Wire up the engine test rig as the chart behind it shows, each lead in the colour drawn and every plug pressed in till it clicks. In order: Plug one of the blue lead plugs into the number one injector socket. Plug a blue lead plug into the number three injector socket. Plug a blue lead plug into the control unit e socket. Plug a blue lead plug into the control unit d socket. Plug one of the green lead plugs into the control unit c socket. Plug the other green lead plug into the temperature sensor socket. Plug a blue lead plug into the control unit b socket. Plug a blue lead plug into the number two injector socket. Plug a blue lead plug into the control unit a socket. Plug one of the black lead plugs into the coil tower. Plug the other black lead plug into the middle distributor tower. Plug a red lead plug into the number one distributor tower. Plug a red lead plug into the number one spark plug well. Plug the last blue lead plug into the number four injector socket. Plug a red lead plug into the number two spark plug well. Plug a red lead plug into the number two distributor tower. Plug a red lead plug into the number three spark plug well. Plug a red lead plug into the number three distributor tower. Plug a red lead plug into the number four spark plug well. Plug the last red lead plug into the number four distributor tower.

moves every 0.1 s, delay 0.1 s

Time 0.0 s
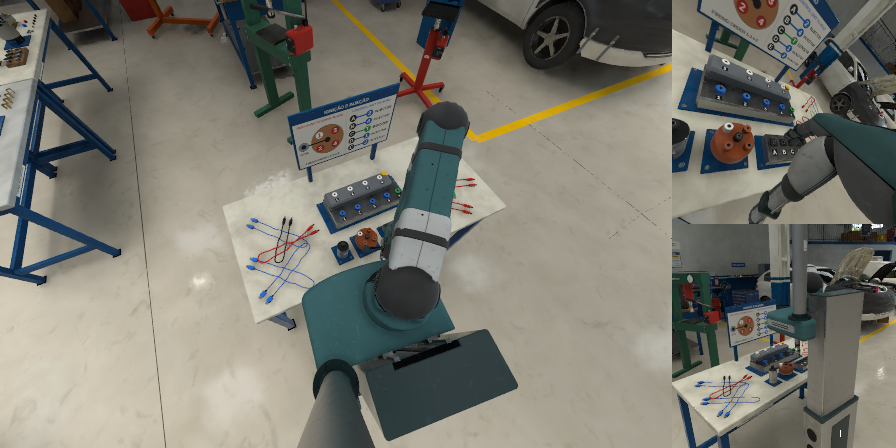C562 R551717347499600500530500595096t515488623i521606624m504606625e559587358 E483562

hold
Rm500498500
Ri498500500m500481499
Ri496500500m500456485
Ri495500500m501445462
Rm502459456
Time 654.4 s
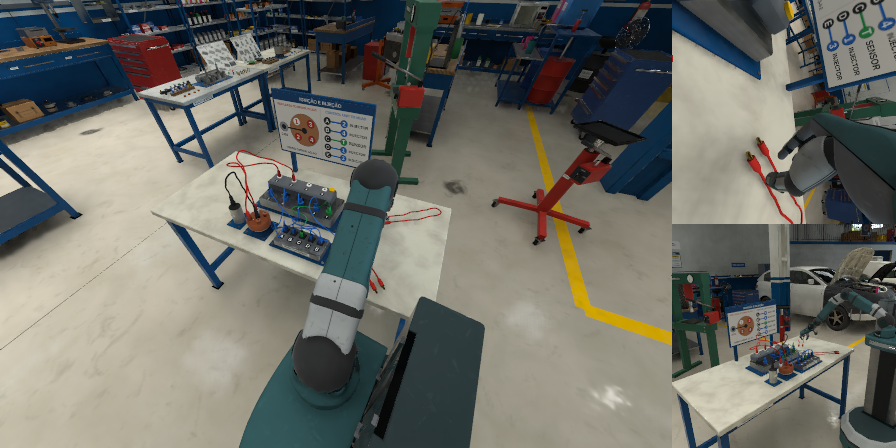C546 R559683447546588510479500598013t515527625i515566626m507543574e523572356 E439546

hold
hold
R499500500
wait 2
R499499500
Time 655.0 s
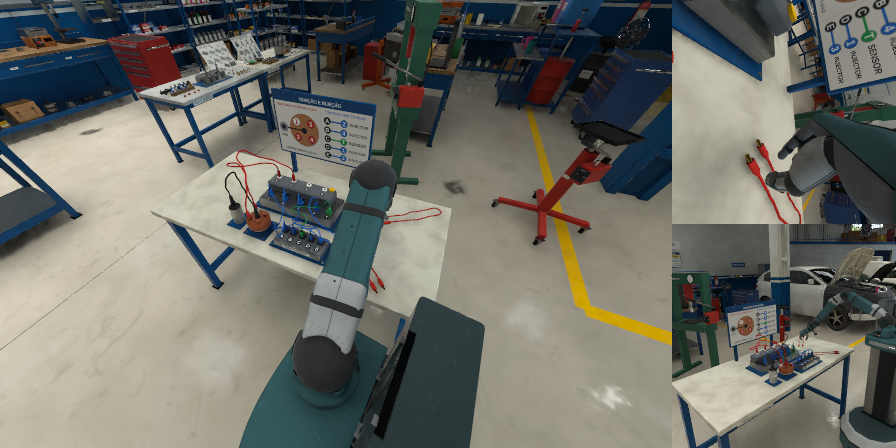C546 R558683448546588510478500598013t515527625i515566626m507543574e523573356 E439546

hold
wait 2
R506515505500501501500
R511529509500502501500
R512534509500502501500
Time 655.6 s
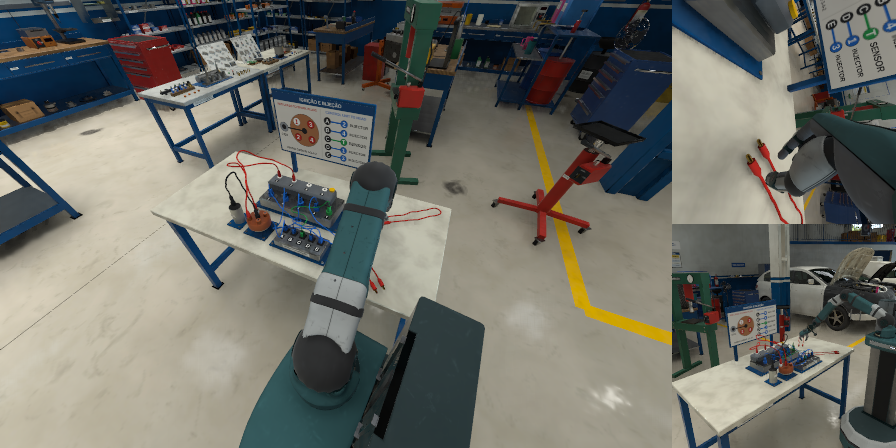C546 R560689450546588509479500598013t515527625i515566626m507543574e524578359 E439546

R508526506
R503519502500501500500
R501515501
R501511501
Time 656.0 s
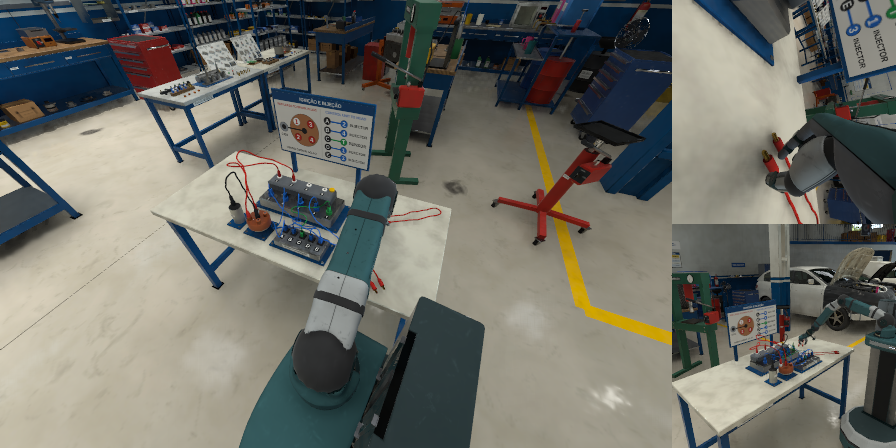C546 R562698451545589509481500598013t515527625i515566626m507543574e526586362 E439546

R501509500
R500504500
Ri500501500
hold
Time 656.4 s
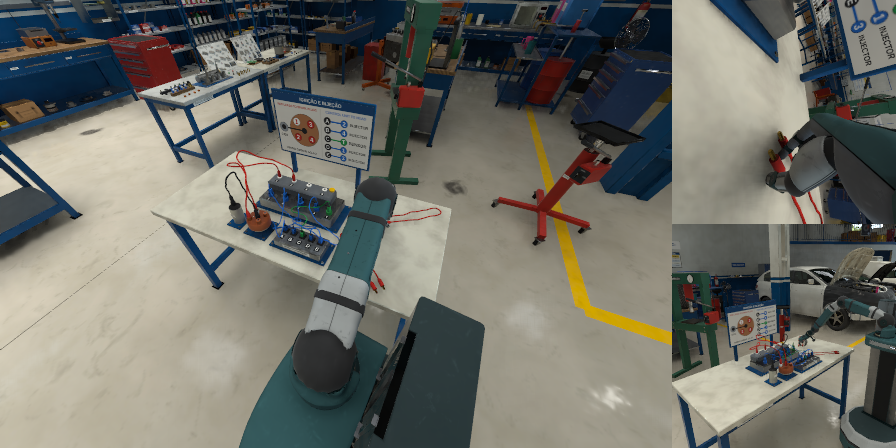C546 R562700452546589509481500598013t515527625i515566626m507543574e526588362 E439546

hold
Rt500506500i500495500
R500500500
R500499500t500506500i500494500
Rt500506500i501493500
R499498500t500505500i501494500
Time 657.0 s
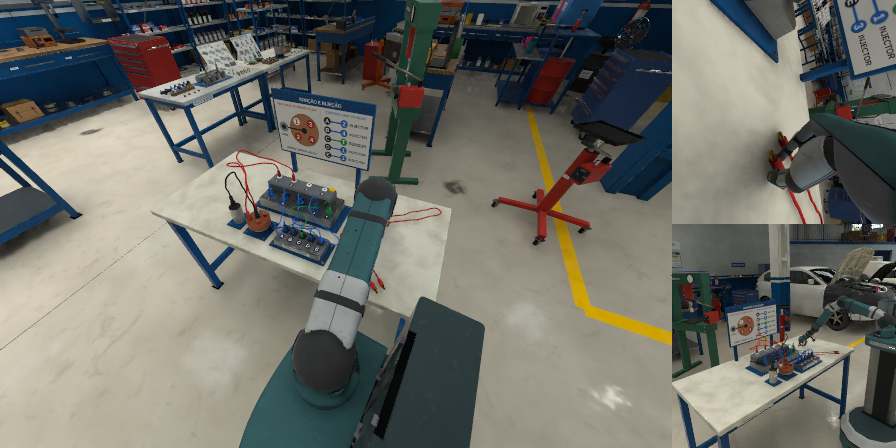C546 R562700451546589509481500598005t515532625i515561626m507543574e526588362 E439546

Rt500502499i500497499
R500499500t501506497i501493497m500500499
R500499500500501501500t501510496i501490496m500500497
R501499502499506506500t502512496i502489496
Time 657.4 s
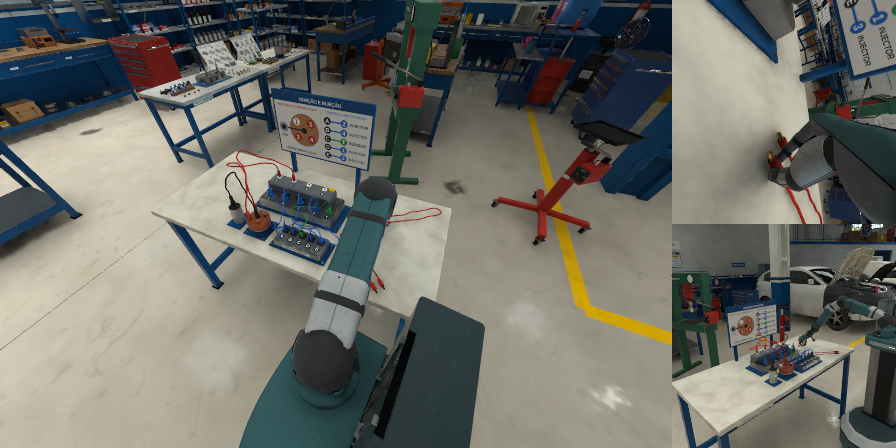C546 R562699451545589509481500598004t515533625i516559626m507543574e526587362 E439546

R502498504499511511500t501511497m500500497
R502498505499513513500m500500497
R502499505499514513500m500500497
R502499505500515513500
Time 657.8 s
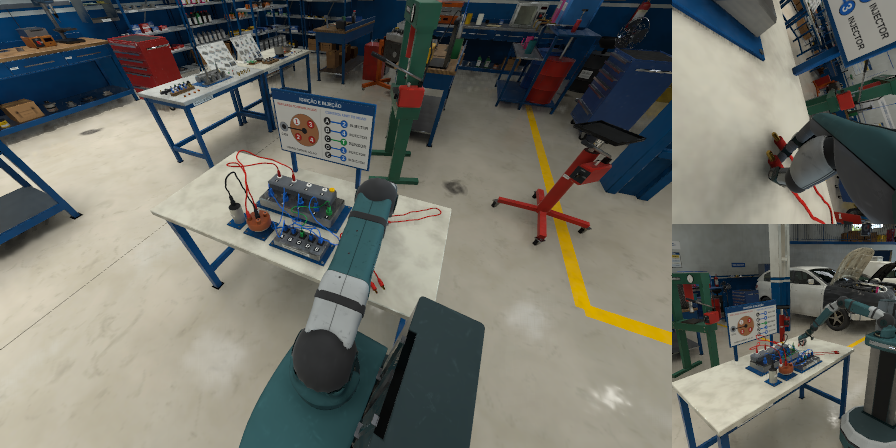C546 R562699453533594502495500600003t515534624i516559625m507544570e527589362 E439546

R502499505501515513500m500500497
R502499504501515512500
R503500504502515512500
R504500504503516511500t502511497m500500497
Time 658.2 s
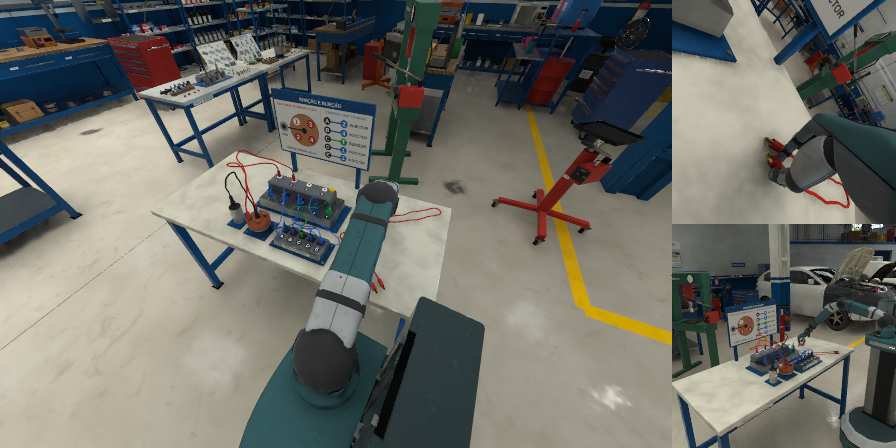C546 R563699454515599497517500599003t514534624i516559625m507544567e528592363 E439546

R504500504503516511500
R504500503504516511500
R503500503504516510500t503511497i501491497m500501498
R503500503505516510500
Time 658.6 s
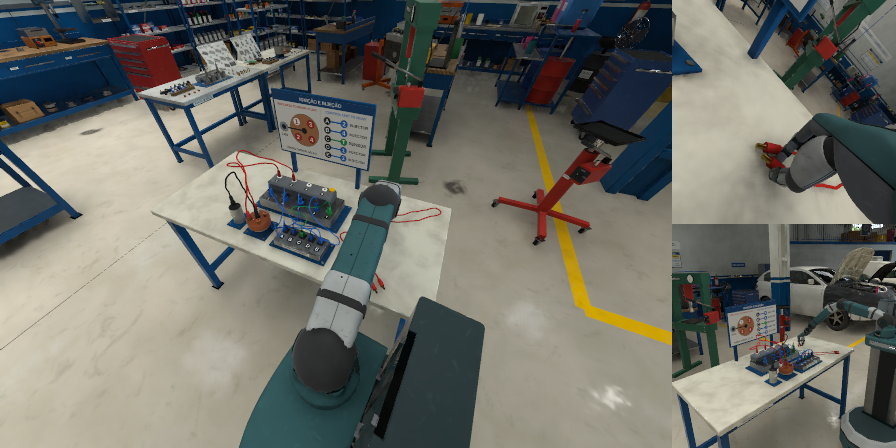C546 R563699456501600500537500593002t514534624i516558625m507544564e529593363 E439546

R504500503505516510500
R504500502506516510500
R504501501507515509500
R504501501508515509500t502507498i501494498
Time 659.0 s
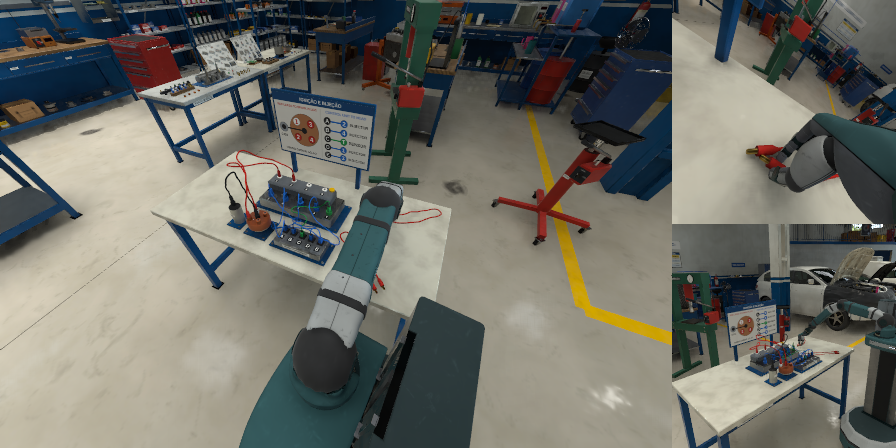C546 R564699458486599510559500581002t515535624i516558625m507545563e530594362 E439546

R504501501508515509500t502505499i501495499m500500501
R504501501509515509500t502504499i501496499
R504501500509514509500m500500502
R504502499510514509500t501506498i500495498
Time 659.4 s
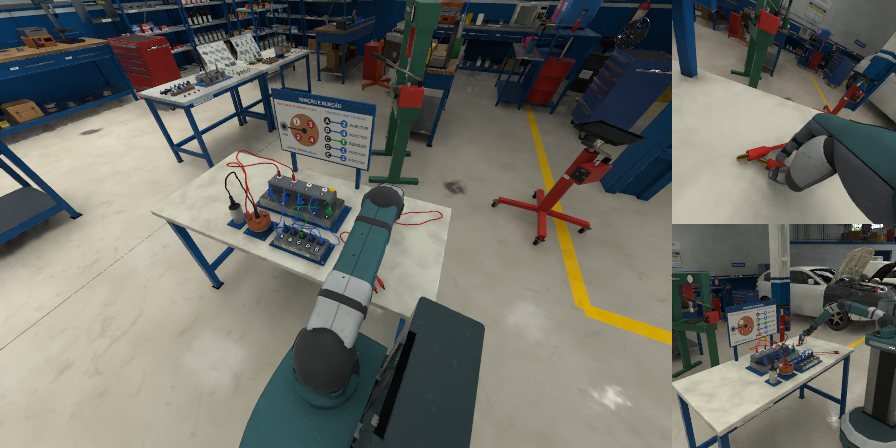C546 R566699459477594526575500567002t516534624i516558625m507545563e531594362 E439546

R504502499511514509500t501505499i500496499
R504503499512513508500m499499501
R504503499513512508500t501505499i501495499
R503504498514512507500t501506498i501494498
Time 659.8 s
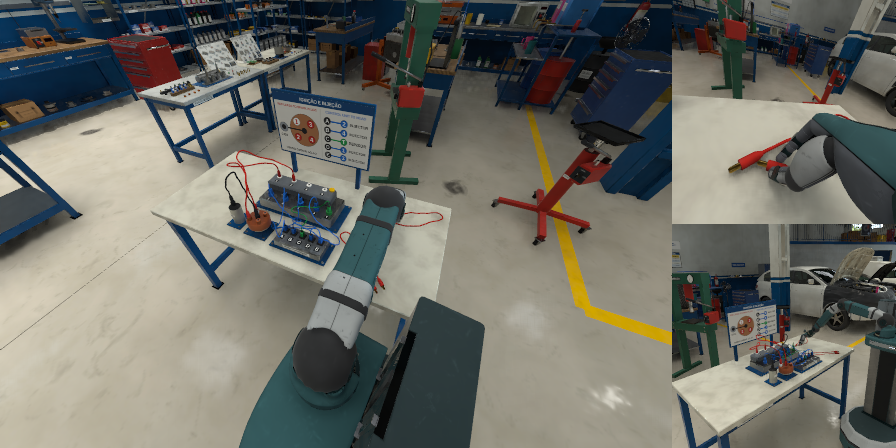C546 R567699459473587542585500553002t516535624i516558625m507545565e532594362 E439546

R503505498515511507500t501507498i501493498m500501499
R502506499515510507500t500505498i500495498
R502506499516509507500m501500500
R502507499516508506500m500499502
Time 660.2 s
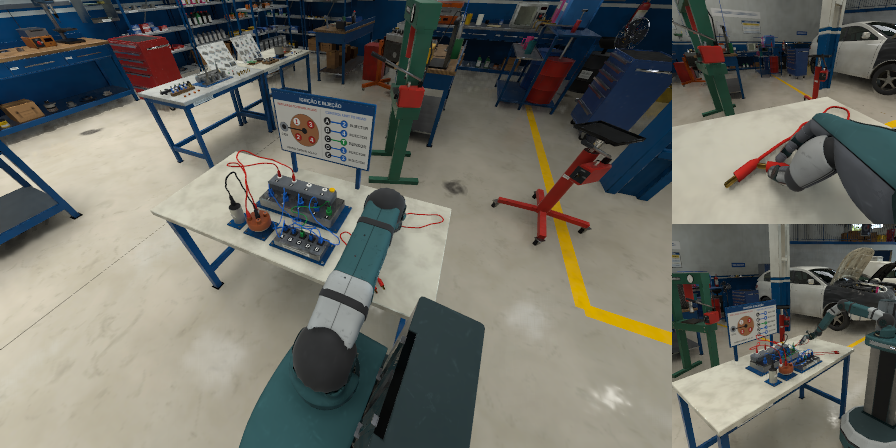C546 R568699460474571566593500537001t517535624i516558625m506545564e533597362 E439546

R502508498516507506500
R502506499510505504500
R501505499504502501500
Rt497507498i501494498
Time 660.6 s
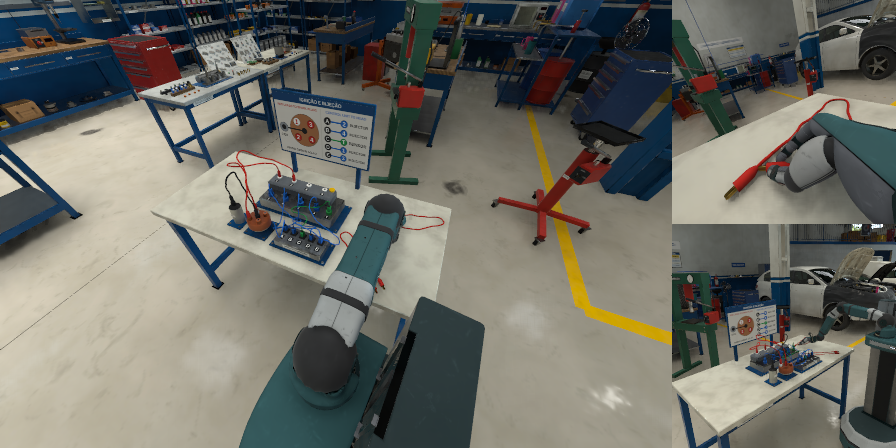C546 R569700460475556579596501529001t518535624i516558625m506544566e533601363 E439546

Ri501492497m500501499
hold
Rt497505499i501494499m500501498
Rt496504499i501496499
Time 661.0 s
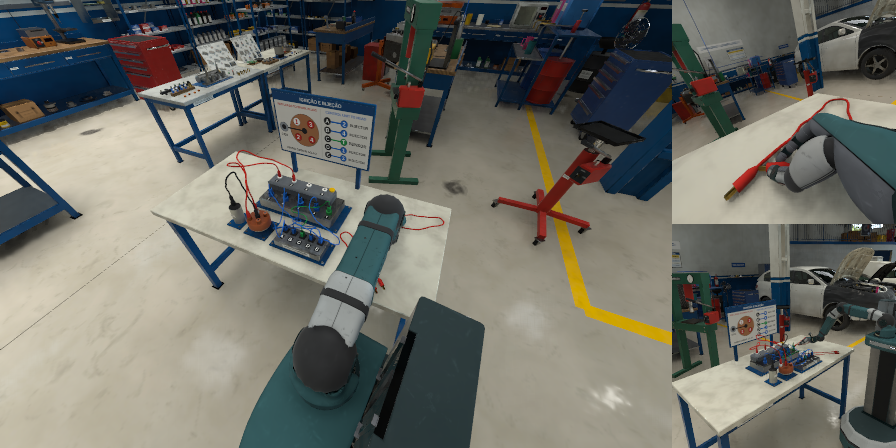C546 R569700460476555580596500529001t518535624i516557625m506545565e533601363 E439546

Rt496503499i501497499m500499500
Rt496502500i500497499m500499502
Ri500498499m500499503
Rt496502500m500500503
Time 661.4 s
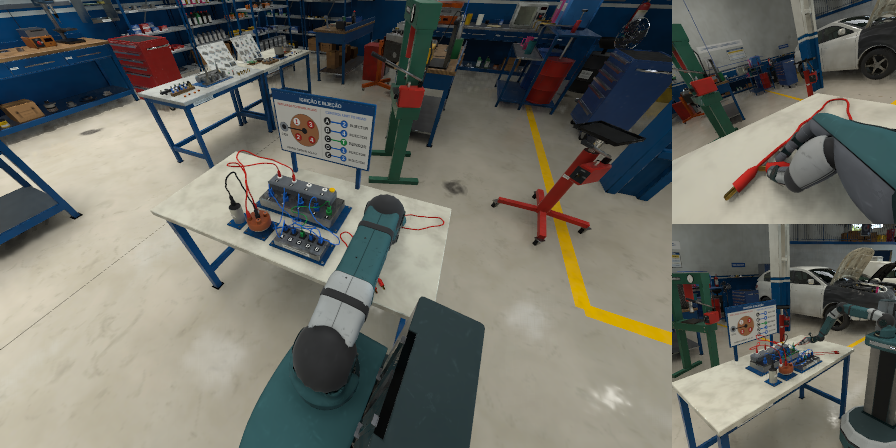C546 R569700460476555580596500529002t517533624i516558625m506544566e533601363 E439546

Rm500500503
Rt497504498i500497499
Rt497510497i501492498
Rt498516495i502487496m500500499
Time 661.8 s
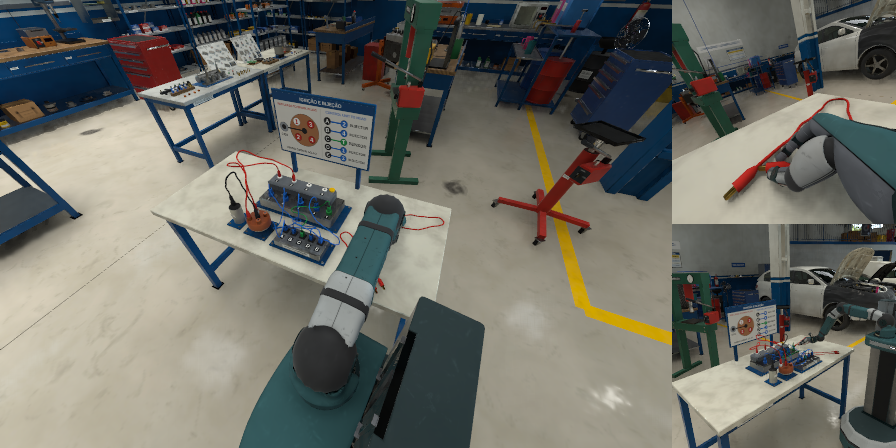C546 R569700460476555580596500529003t517533624i516558625m506544569e533601363 E439546

R501502500t498517494i502485494m500500497
R501500500i502485494
R501496500m500500497
R500492500m500500497
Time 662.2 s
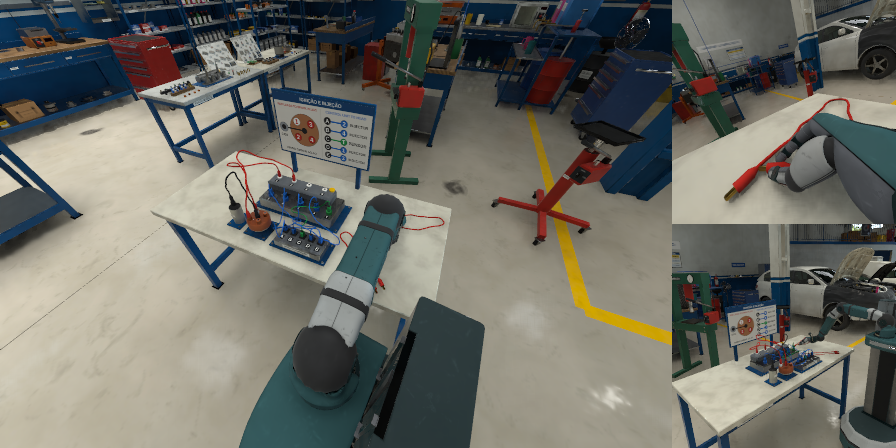C546 R569700459476556579596500529001t516534624i516557625m507544566e533601362 E439546

R500484500t500514496i502488496
R500479499t501507498i501494498m500501498
R500473500t503507498i501493498
R500472500t503509497i502491496
